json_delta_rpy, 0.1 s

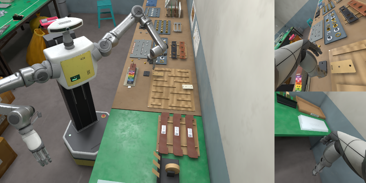R 518 -427 190, 0 0 -100, 100 0 0, 104, tips 9 -10 133, 25 112 135, 7 113 135, -11 113 131. L 200 623 99, -1 -1 -100, 91 -41 0, 66, tips 12 -9 134, 26 -92 136, 7 -92 136, -11 -44 71. Base. Camera 1272 -376 1139, -58 45 -68, 62 78 -2

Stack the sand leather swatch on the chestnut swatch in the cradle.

{"left": {"position": {"x": 10.2, "y": 9.6, "z": -12.0}, "rotation": {"roll": -0.1, "pitch": -0.3, "yaw": -5.0}, "grip": 0.63}}
